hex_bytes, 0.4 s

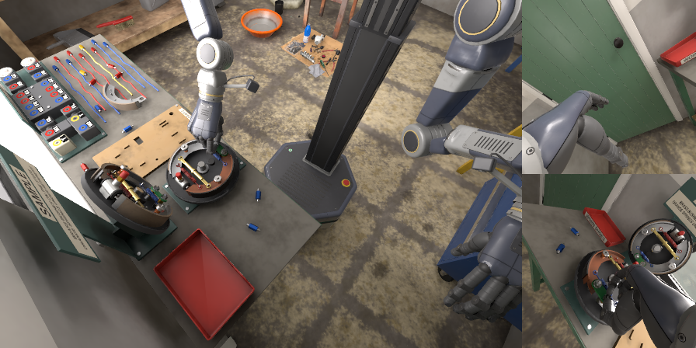R -119 578 406, 0 100 0, -31 0 -95, 2, tips 19 34 106, 21 57 108, 6 45 63, -10 42 56, -22 42 51. L 367 476 52, -17 96 -24, 56 29 77, 96, tips 15 12 123, 21 -106 124, 4 -106 125, -13 -107 122, -28 -104 102. Base. Camera 640, 2 88 48, 100 -2 0

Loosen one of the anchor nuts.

800800800800800800ECC80B7408577FA8D2864800800800800800800800800800800800800800800800000800800800800800800800800800800800800800800800800800800
